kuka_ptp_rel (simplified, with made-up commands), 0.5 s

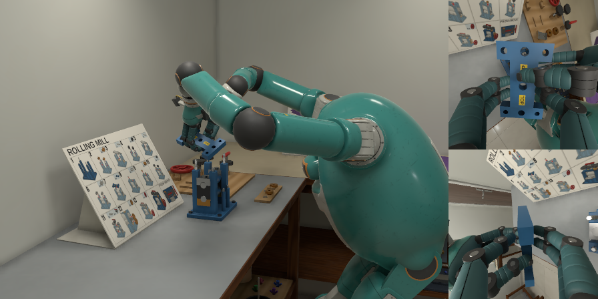R joints 125 64 -76 123 -110 42 38, 503 61 1068, 47 69 -55, -15 -55 -82, 26, tips 0 -21 145, 12 22 146, -12 22 147. L joints 113 70 -57 99 -57 82 -69, 486 85 1061, -6 -53 -84, -62 -64 45, 33, tips 0 25 145, 12 -26 146, -12 -26 146. Torso joints 391. Base. Camera 313 1592 1369, 7 -97 -22, -100 -7 -1

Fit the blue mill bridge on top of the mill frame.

R: PTP_REL {A1 0.75, A2 3.41, A3 1.16, A4 2.46, A5 3.05, A6 0.43, A7 -1.33}
R: GRIP(25.8)
R: SET_thumb({thumb_x 0.0, thumb_y -1.3, thumb_z 0.4})
R: SET_middle({middle_x 0.0, middle_y -1.9, middle_z -1.0})
L: GRIP(18.7)
